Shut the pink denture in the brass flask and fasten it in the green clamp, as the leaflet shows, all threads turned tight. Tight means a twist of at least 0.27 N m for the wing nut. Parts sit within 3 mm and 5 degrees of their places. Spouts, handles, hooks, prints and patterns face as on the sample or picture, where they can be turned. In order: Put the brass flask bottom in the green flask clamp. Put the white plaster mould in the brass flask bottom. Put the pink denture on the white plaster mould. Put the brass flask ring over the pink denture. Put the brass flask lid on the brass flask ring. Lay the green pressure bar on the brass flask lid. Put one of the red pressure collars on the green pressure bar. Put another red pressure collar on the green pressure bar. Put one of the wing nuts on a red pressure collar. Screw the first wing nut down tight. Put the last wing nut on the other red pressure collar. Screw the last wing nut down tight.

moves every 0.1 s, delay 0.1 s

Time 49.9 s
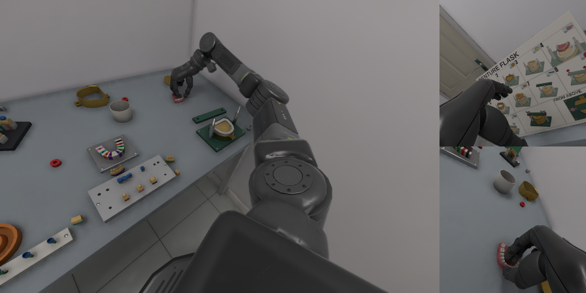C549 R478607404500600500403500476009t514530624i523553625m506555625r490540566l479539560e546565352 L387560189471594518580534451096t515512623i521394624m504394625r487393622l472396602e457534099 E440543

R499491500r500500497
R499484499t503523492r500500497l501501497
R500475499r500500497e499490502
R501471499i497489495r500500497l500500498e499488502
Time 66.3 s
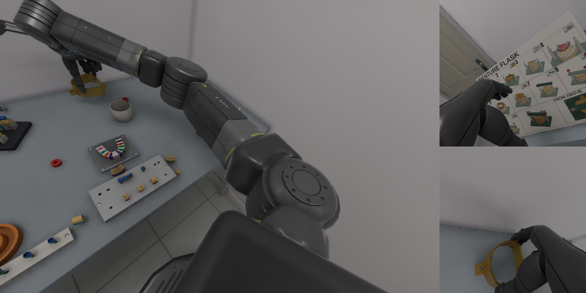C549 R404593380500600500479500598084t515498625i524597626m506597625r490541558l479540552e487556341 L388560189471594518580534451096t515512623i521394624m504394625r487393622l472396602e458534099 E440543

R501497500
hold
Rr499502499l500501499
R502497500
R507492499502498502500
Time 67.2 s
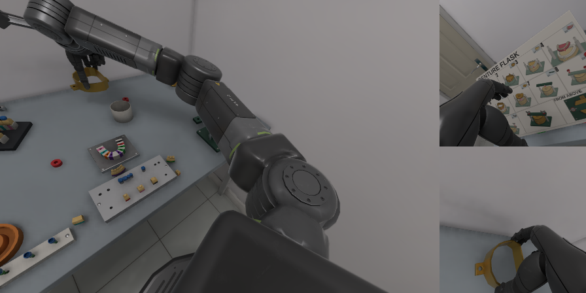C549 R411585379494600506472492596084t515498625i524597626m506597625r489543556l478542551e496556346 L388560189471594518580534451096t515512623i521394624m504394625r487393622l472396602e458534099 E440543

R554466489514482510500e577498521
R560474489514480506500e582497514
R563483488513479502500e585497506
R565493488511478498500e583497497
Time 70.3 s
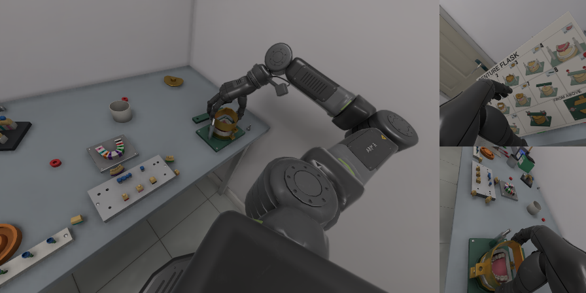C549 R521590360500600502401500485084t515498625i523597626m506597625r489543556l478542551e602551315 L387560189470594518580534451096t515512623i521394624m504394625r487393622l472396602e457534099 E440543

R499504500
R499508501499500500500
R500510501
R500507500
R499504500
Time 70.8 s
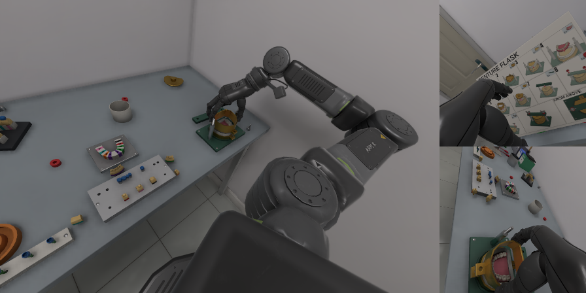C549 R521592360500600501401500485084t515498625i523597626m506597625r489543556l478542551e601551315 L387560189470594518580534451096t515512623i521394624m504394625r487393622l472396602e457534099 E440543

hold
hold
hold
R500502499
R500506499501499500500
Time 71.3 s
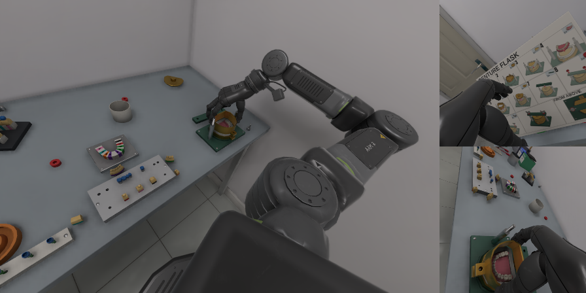C549 R521594360500600501401500485084t515498625i523597626m506597625r489543556l478542551e602551315 L387560189470594518580534451096t515512623i521394624m504394625r487393622l472396602e457534099 E440543

R500507499e501504499
R499505500
hold
R499501500
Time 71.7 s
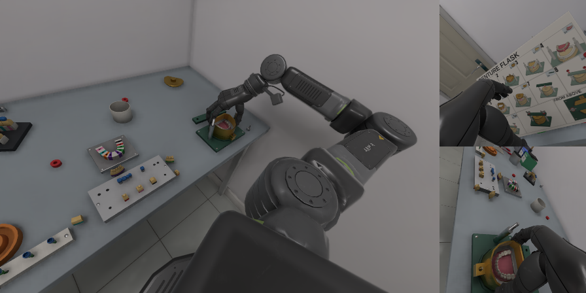C549 R521597360500600502401500484084t515498625i523597626m506597625r489543556l478542551e602553315 L387560189470594518580535451096t515512623i521394624m504394625r487393622l472396602e457534099 E440543

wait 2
Rt500523501i500488502m500488500
Rt500501500i500500501m500500501
Rt500499500i500501500m500501500
Rt500499500i500501500m500501500
Rt500499501i500501500m500502500
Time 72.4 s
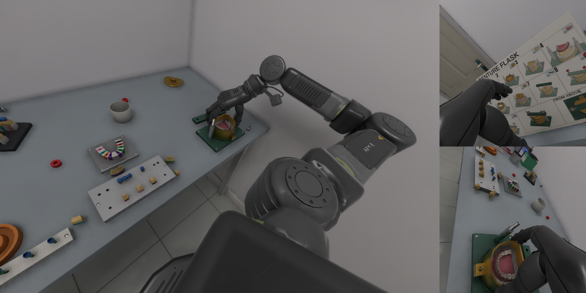C549 R521597360499600502401500484089t514495624i523599626m506599625r489543556l478542551e602553315 L387560189470594518580534451096t515512623i521394624m504394625r487393622l472396602e457534099 E440543

Rt500499501i500502500m500502500
Rm500502500
hold
R499495500
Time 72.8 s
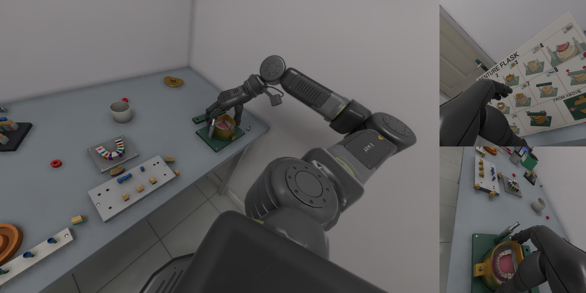C549 R521597360500600502401500485093t514494625i523602626m506601626r489543556l478542551e602553315 L387560189470594518580534451096t515512623i521394624m504394625r487393622l472396602e457534099 E440543

R499487500
R499475500t501504500i500497500m500495500r501497510l501497509
R499462500t501509500i500492500m500489500
R494458506503503501500t500510500i500491500m500489500r500498508
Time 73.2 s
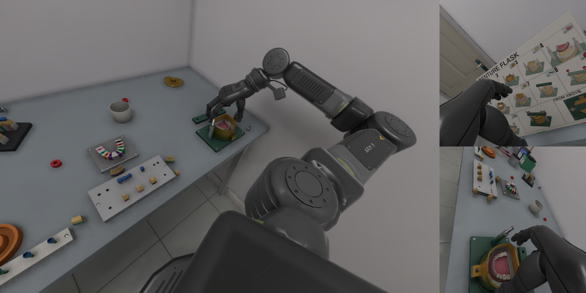C549 R521591360500600502401500484087t515497625i523599626m506598626r490541561l479539555e601552315 L387560189470594518580534451096t515512623i521394624m504394625r487393622l472396602e457534099 E440543

R485466516510509502500t500509499i500491499m500488499
R476481528516515505500t500509500i500491500m500488500e495501507
R469497536519519508500t500510500i501490500m500488500
R465505542517521510500t500511500i501489500m500489500
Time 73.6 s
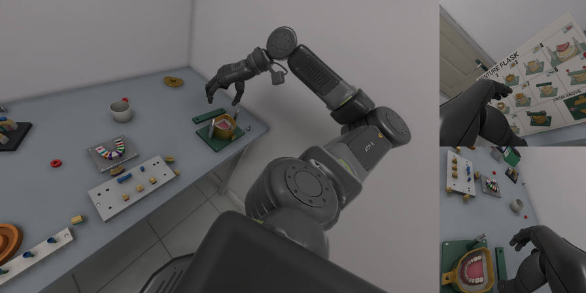C549 R515579368497598518400497499060t515509625i523586626m506582625r490540566l479539560e600551318 L387560189471594518580534451096t515512623i521394624m504394625r487393622l472396602e457534099 E440543

R462508547511522511500t500509500i500490500m500495500
R460509549505523511500t500499500i500499500m500499500
R460510551501523510500t501515497i499492499m500491498r500500499l500501499
R459510551499523510500t500501500i500496500m500498500r500501500l500501500
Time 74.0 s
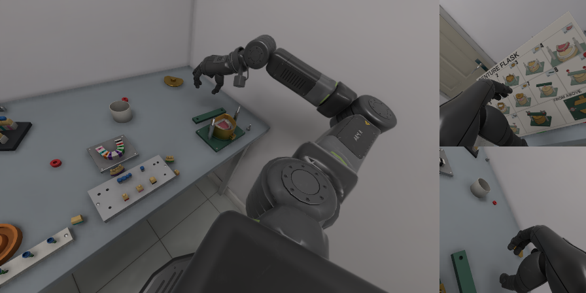C549 R500582387491594532406482528044t515517625i524577626m506575625r490540566l479539559e594549325 L387560189470594518580534451096t515512623i521394624m504394625r487393622l472396602e457534099 E440543

R459509551498523510500t500507499i500494499m500497499
R459509551497524509500t499496501i500501500m500503501r500500501
R460509551496524508500i500501500
R461508551492524506500
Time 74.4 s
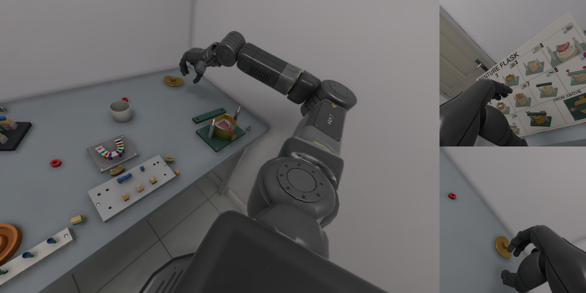C549 R484586408489595531422473556034t515523624i524572625m506572625r490540566l478540559e579551339 L387560189470594518580534451096t515512623i521394624m504394625r487393622l472396602e457534099 E440543

R462508552486524502500t500499500e430508531
R465507546483521498500
R471505537484517496500
R477506529485514495500
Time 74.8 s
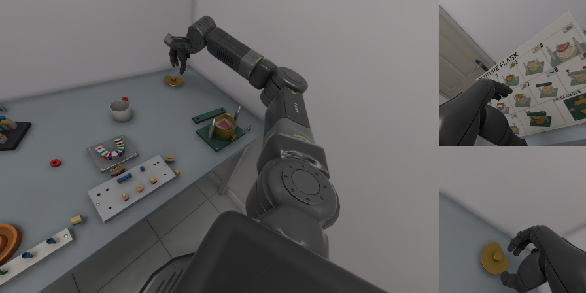C549 R470589426495599514443485581037t515521624i524573625m506573625r490540566l478540559e553554351 L388560189471594518580534451096t515512623i521394624m504394625r487393622l472396602e457534099 E440543

R484509521489511496500
R491515511493506497500
R498514505
hold
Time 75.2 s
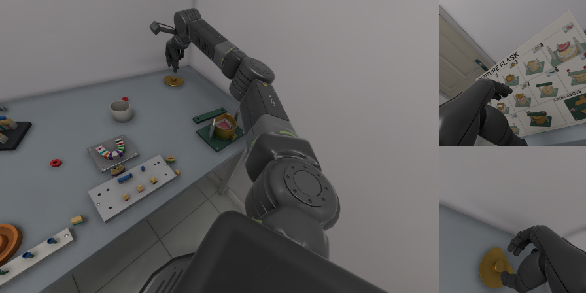C549 R465594433500600500453500588037t515521624i524573625m506573625r490540566l478540559e530553354 L388560189471594518580534451096t515512623i521394624m504394625r487393622l472396602e458534099 E440543

R501501500500501500500
hold
hold
hold
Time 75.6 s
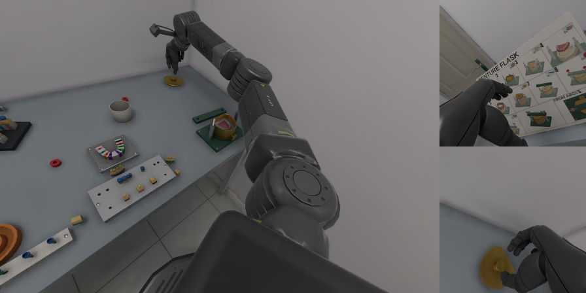C549 R465595434500600500454500589037t515521624i524573625m506573625r490540566l478540559e529554354 L388560189471594518580534451096t515512623i521394624m504394625r487393622l472396602e458534099 E440543

hold
R501498499
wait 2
R501499499t500501500
R502504499t500503500i500499500m500499500
R502511499t501510498i500496499m500496499r500500498l501500499
R502518500501500501500t500503500i500499500m500499500r500500499l501499500
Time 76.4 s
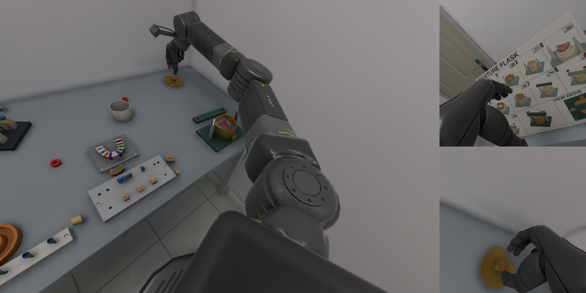C549 R465596433500600500454500589036t515522624i524573625m506572625r490540566l478540559e529554354 L388560189471594518580534451096t515512623i521394624m504394625r487393622l472396602e457534099 E440543

R501522500t500498500i500499500r500500501
R501520500m500501501r500500501
R500514499
R500506499
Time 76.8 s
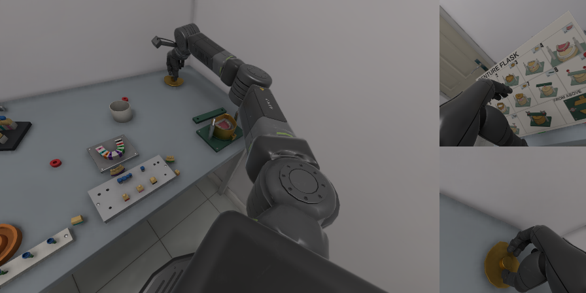C549 R466604434500600501454499589032t515524624i524571625m506571625r490540566l479539560e530558354 L388560189471594518580534451096t515512623i521394624m504394625r487393622l472396602e457534099 E440543

hold
hold
R501499499t500502500i500498500m500496499
Rt500508500i500493500m500491499
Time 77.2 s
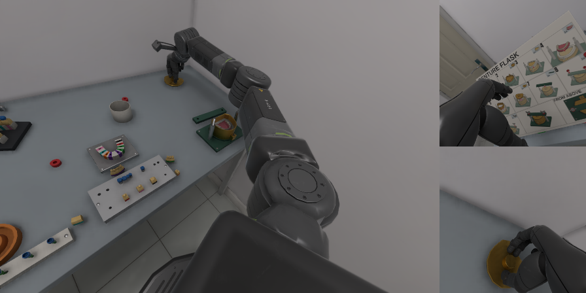C549 R465606434499600501454499589033t515523624i524570625m506571626r490540566l479539560e530559354 L388560189471594518580534451096t515512623i521394624m504394625r487393622l472396602e457534099 E440543

Rt501506499i500497500m500497499
Rt502523493i499490497m500490496r500500497l500501498
Rt504535485i498483494m499483493l500500497
Rt504537482i497481493m499481492r500500497l501500497
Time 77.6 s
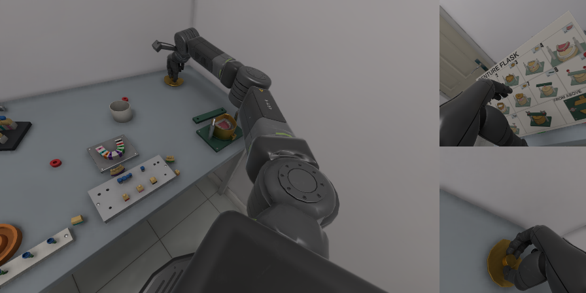C549 R466606434500600500454499589017t516532623i524564624m506564624r490540565l479539558e530559354 L388560189471594518580534451096t515512623i521394624m504394625r487393622l472396602e457534099 E440543

R500497499t504535483i497481493r500500497l501500497
R500491499t504536482i497481493m500482491r500500497
R500483499r500500497l500500498
R500474499m499481491r500500497l500500498
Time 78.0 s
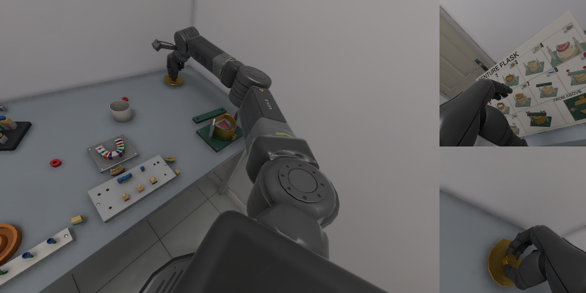C549 R466605433500600501454499589015t516533623i523564625m506563624r490540561l479539555e531558354 L388560189471594518580534451096t515512623i521394624m504394625r487393622l472396602e457534099 E440543

R501470499
R501473499t504535483r500501498l500501498
R500480499
R500489499
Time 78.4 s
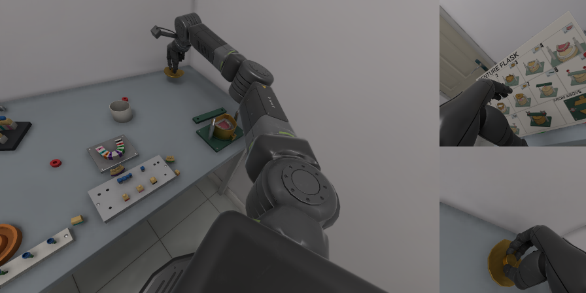C549 R466595434499600501454499589015t516534623i523564625m503562624r490540558l479540552e530555354 L388560189471594518580534451096t515512623i521394624m504394625r487393622l472396602e458534099 E440543

Rt503533484m502483492r500501499l500501499
hold
Rt503532485i498481493m501483492r499501499l500501499
Rt502531485i498482493r499501499
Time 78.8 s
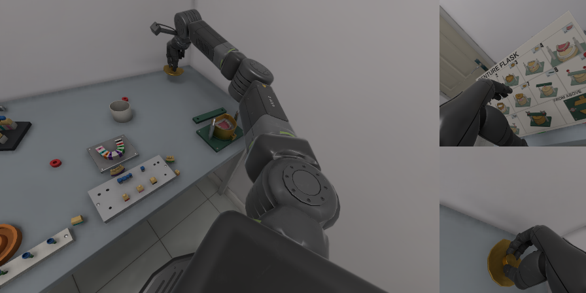C549 R466594434500600501454499589015t516534623i523564625m505563625r490541557l478541551e530554354 L388560189471594518580534451096t515512623i521394624m504394625r487393622l472396602e458534099 E440543

R504496495502499501500t502530486i498482494m500484492e513497500
R509495488506496502500r500501499
R517492479511494503500i498483494r500501499
R524492470515491504500
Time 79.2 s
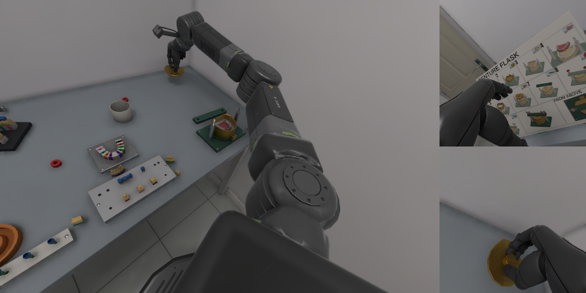C549 R468593431498600506451494587015t515534623i524564625m505563625r490542556l478542551e536554354 L388560189471594518580534451096t515512623i521394624m504394625r487393622l472396602e458534099 E440543

R528490463517489505500t502528487
R532488455516487503500t502527488i497484494m501485493
R536486449514485501500
R539484447509484498500
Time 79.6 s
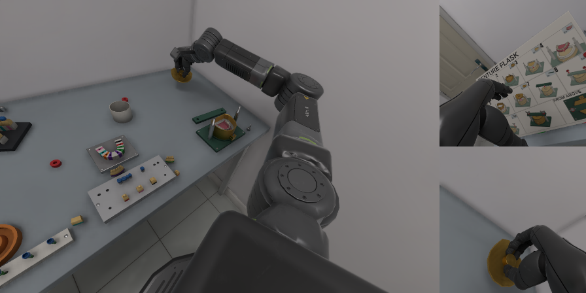C549 R479590417491596527439473575015t515533623i524564625m506563625r490543556l478542551e563554348 L387560189471594518580534451096t515512623i521394624m504394625r487393622l472396602e457534099 E440543

R540484448505484495500i497485495m499485493e554491465
R540484449502484493500e548493463
R540485448502484493500e544495460
R540484448501484493500t502527489e540494458
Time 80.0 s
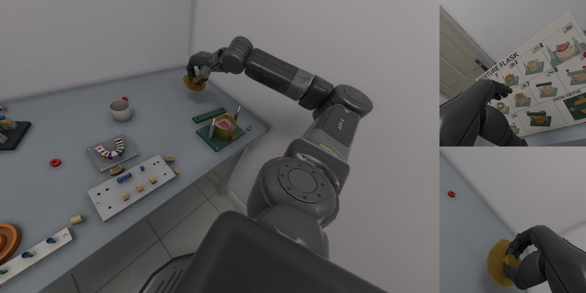C549 R495584396491594532423472558016t515533623i524564625m506563625r490543556l478542551e586550334 L388559189471594518580534451096t515512623i521394624m504394625r487393622l472396602e457534099 E440543

R539484449500484492500e536495457
R539484451495483491500e529497461
R539485452489483490500e522499467
R538485454481483491500e515500476
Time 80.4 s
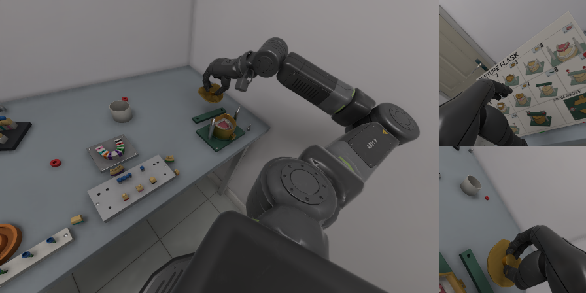C549 R510579376494596528410483540016t515532623i524563625m506563625r490543556l478542551e600548317 L387560189470594518580534451096t515512623i521394624m504394625r487393622l472396602e457534099 E440543

R535490457477484492500e509503485
R523508471482488495500
R511527485489494498500
R504531496495498499500
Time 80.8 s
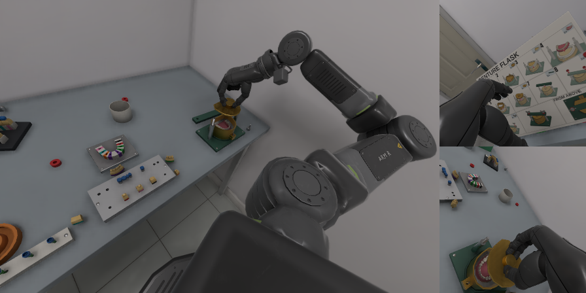C549 R522579361500600504403499525016t515532623i524563625m506563625r490543556l478542551e605549309 L387560189471594518580534451096t515512623i521394624m504394625r487393622l472396602e457534099 E440543

R501523499
R499511500
R499503500
hold
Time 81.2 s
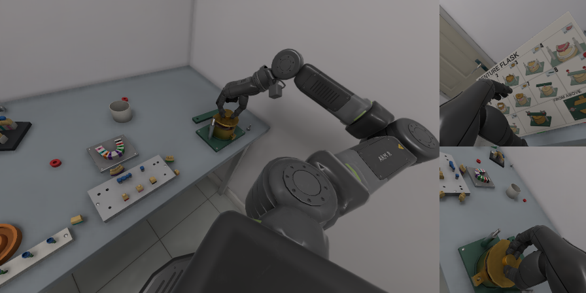C549 R523588360500600501403500524016t515532623i524563625m506563625r490543556l478542551e606549307 L387560189470594518580534451096t515512623i521394624m504394625r487393622l472396602e457534099 E440543

hold
hold
hold
R498499501
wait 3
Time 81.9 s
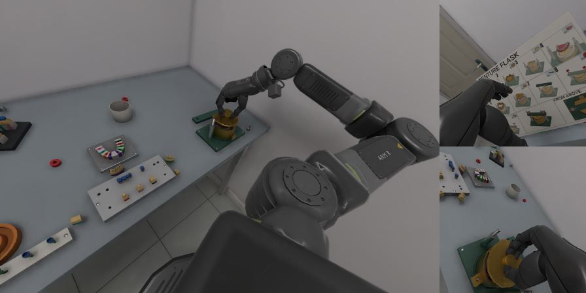C549 R523588360500600501403500524016t515532623i524563625m506563625r490543556l478542551e606549308 L387560189470594518580534451096t515512623i521394624m504394625r487393622l472396602e457534099 E440543

R499504500499500500500
R498509500499501500500
R498510500499501500500t504527489i498486495
R499507500
R500504500
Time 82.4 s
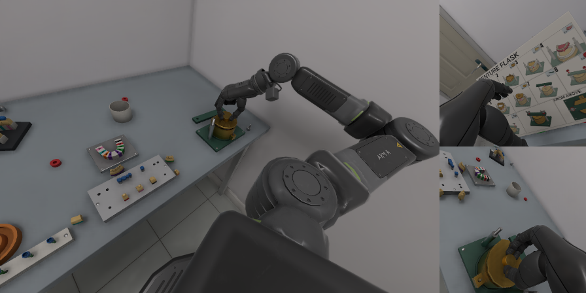C549 R522591360500600500403500525016t515532623i524563625m506563625r490543556l478542551e605549308 L387560189470594518580534451096t515512623i521394624m504394625r487393622l472396602e457534099 E440543

hold
R499499500
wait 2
R499499500500501500500
R499500500
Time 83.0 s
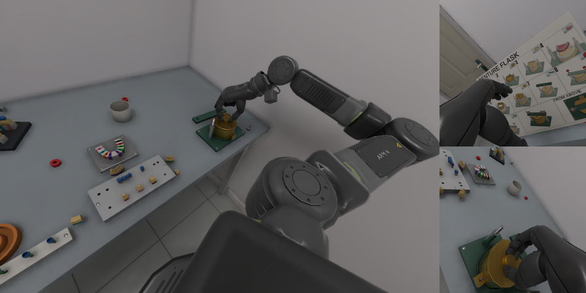C549 R523592360500600500403500525016t516532623i524563625m506563625r490543556l478542551e606549307 L387560189470594518580534451096t515512623i521394624m504394625r487393622l472396602e457534099 E440543

hold
hold
hold
R499500500t501514496i499493498m500492497
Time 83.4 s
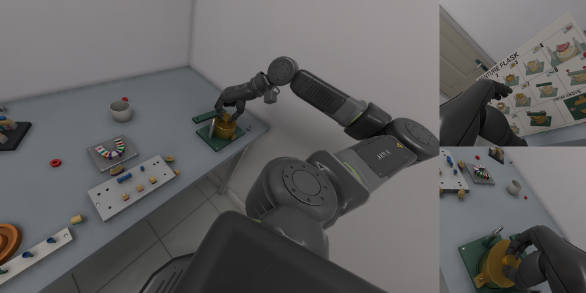C549 R523592360500600500403500526016t516532623i524563625m506563625r490543556l478542551e606549307 L387560189470594518580534451096t515512623i521394624m504394625r487393622l472396602e457534099 E440543

Rt500501500i500499500m500499500
Rt500499500i500501500m500501500
Rt500499500i500502500m500502500
Rt500499500i500502500m500502500
Rt500498500i500503500m500503500
Rt500497500i500503500m500504500
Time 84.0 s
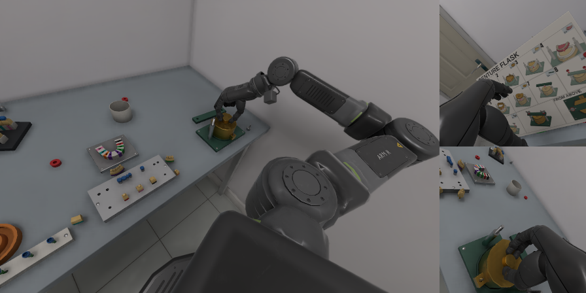C549 R523592360500600500403500526021t516529624i524566625m506565625r490543556l478542551e606549307 L387560189470594518580534451096t515512623i521394624m504394625r487393622l472396602e457534099 E440543

Ri500501500m500502500r500500501
Rt500498500r500498502l500499501
Rr500498502
R499496500r500500502l500499501
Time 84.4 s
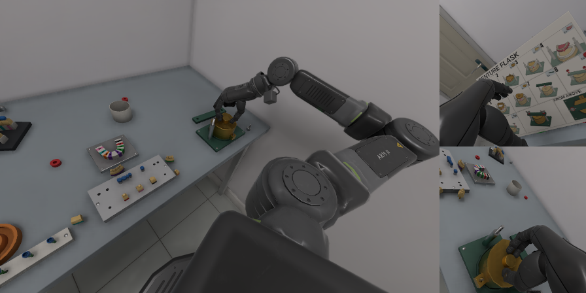C549 R523592360500600500403500526026t515527624i524568625m506568625r490541557l478541551e606549307 L387560189470594518580534451096t515512623i521394624m504394625r487393622l472396602e457534099 E440543

R499490500r500500501l501500502
R499482500t500499500r500500503l500500503
R499473500r500499504l500499502
R499467500r500499504l501498503
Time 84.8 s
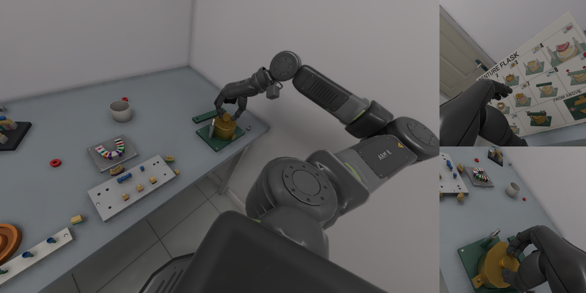C549 R523587360500600500403500526027t515526624i524568625m506568625r490541560l478540554e605549308 L387560189470594518580534451096t515512623i521394624m504394625r487393622l472396602e457534099 E440543

R499464501i499501500r500500504l501498503e496499508
R499467501r500500502e495499509
R499475500r500500502l500500502e496499507
R499484500r500500502
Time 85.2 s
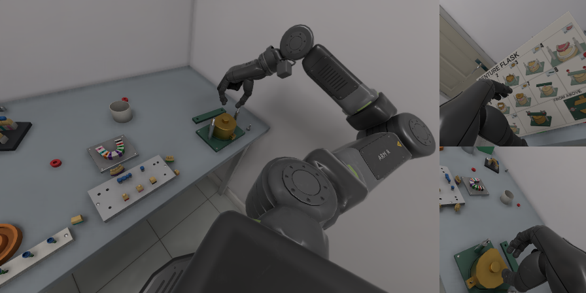C549 R522574360500600500403500526028t515526624i523568625m506568625r490540564l479538557e604548310 L387560189470594518580534451096t515512623i521394624m504394625r487393622l472396602e457534099 E440543

hold
Rl500501501
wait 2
Rl501500501
B500501500
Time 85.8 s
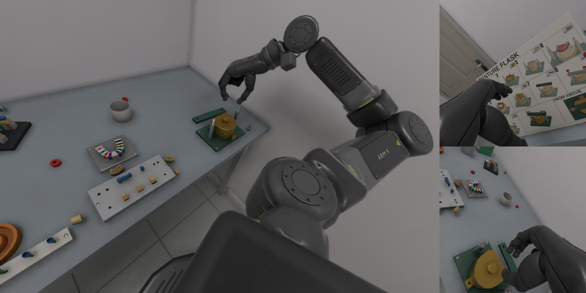C549 R522572360500600500403500526028t515526624i523569625m506568625r490540566l478539559e604548311 L387560189470594518580534451096t515512623i521394624m504394625r487393622l472396602e457534099 E440543

B496509500
R499499500 B491522500
B487533500
B486533500
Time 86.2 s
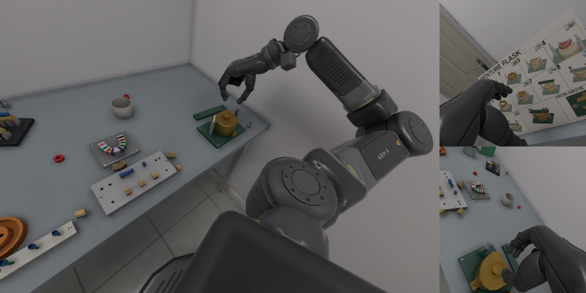C550 R522572359500600500403500526028t515526624i523569625m506568625r490540566l479539560e604547311 L387559189470594517580534451096t515512623i521394624m504394625r487393622l472396602e457534099 E440543

B490525500
hold
hold
hold
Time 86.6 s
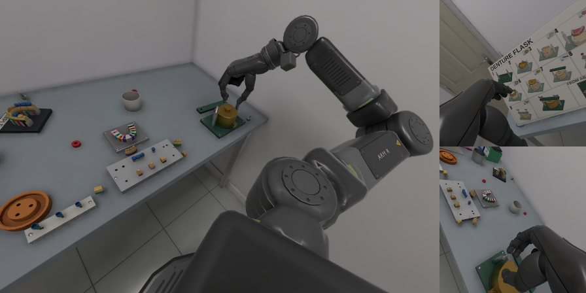C549 R522571361500600501403500526028t515526624i523569625m506568625r490540566l479539560e604548313 L387560190471594518580535452096t515512623i521394624m504394625r487393622l472396602e457534101 E440543

hold
hold
hold
hold
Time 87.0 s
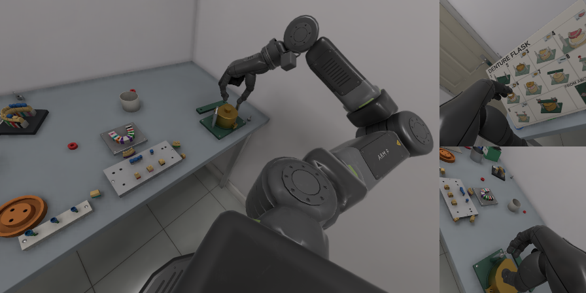C549 R523572360500600500403500526028t515526624i523569625m506568625r490540566l479539560e604548311 L387560189470594518580534451096t515512623i521394624m504394625r487393622l472396602e457534099 E440543

hold
hold
hold
hold
R498502505503502501500t500495500i500504500m500505500
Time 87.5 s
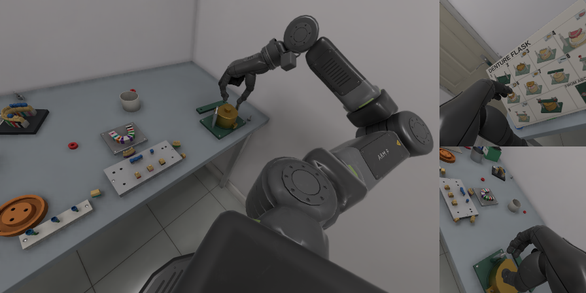C549 R523572360500600500403500526028t515526624i523569625m506568625r490540566l479539560e604548311 L387560189470594518580534451096t515512623i521394624m504394625r487393622l472396602e457534099 E440543

R496506511507506501500t500493500i500506500m500507500
R494512520511510502500
R491517528513514503500
R489522539510519504500
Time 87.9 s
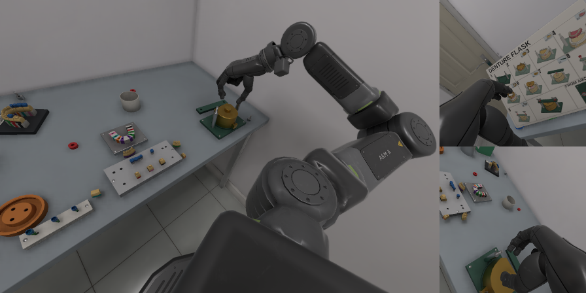C549 R521574365499600508406496533039t515520624i523574625m506574625r490540566l479539560e604547310 L387560189470594518580534451096t515512623i521394624m504394625r487393622l472396602e457534099 E440543

R487524546505522504500
R486527551500524504500
R486527551496523503500e478501534
R487527548491522501500
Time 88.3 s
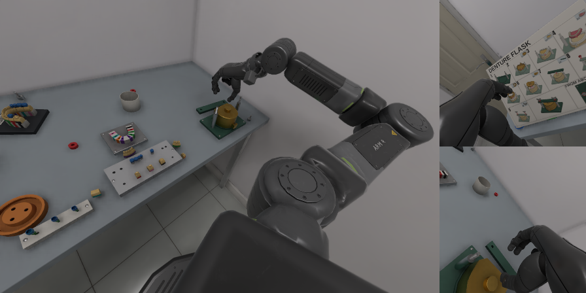C549 R517583382498599517419488557041t515519624i523574625m506575625r490540566l479539560e601545316 L387560189470594518580534451096t515512623i521394624m504394625r487393622l472396602e457534099 E440543

R489525541487518500500
R493524527488512499500
R496521513493506499500
R499512504
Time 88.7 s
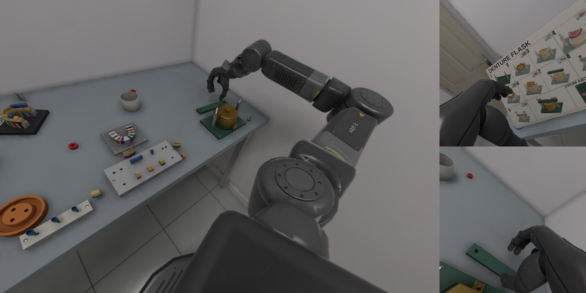C549 R513594397499600502435498576041t515519624i523574625m506575625r490540566l479539560e591547329 L387560189470594518580534451096t515512623i521394624m504394625r487393622l472396602e457534099 E440543

R499504501500501500500
hold
hold
hold
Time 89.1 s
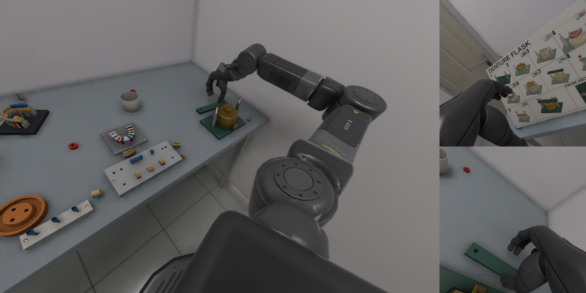C549 R513598398500600500437500578041t515519624i523574625m506575625r490540566l479539560e589547331 L387560189470594518580534451096t515512623i521394624m504394625r487393622l472396602e457534099 E440543

R500505499t500502500i500499500m500499500
R500512499t500509499i500496499m500496499r500500498l500500499
R500520499t500503500i500499500m500499500r500500499l500500499
R500523500t500509499i500496500m500496500r500500498l500500498
